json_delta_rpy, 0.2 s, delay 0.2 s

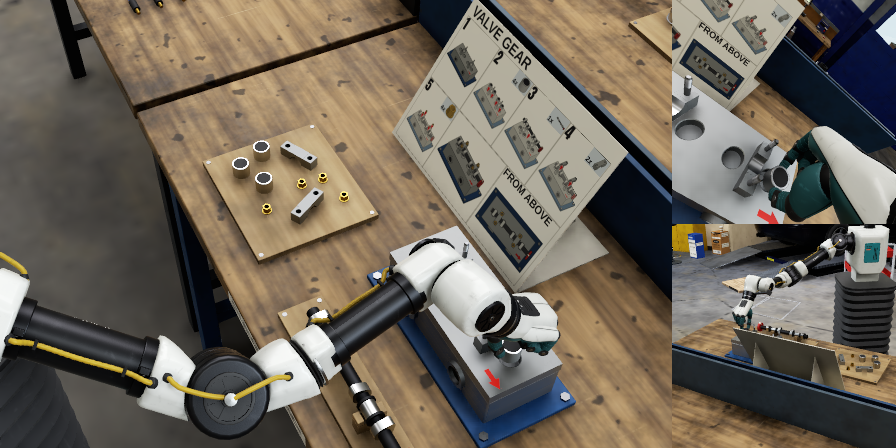R 453 -718 115, 0 0 -100, 83 -56 0, 15, tips 15 26 124, 15 66 125, 7 45 63, -10 42 56, -22 42 51. Base. Camera -272 -834 1197, 56 31 -76, 49 -87 0

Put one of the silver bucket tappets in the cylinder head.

{"arm": {"position": {"x": 0.9, "y": -0.5, "z": -4.9}, "grip": 0.00}}
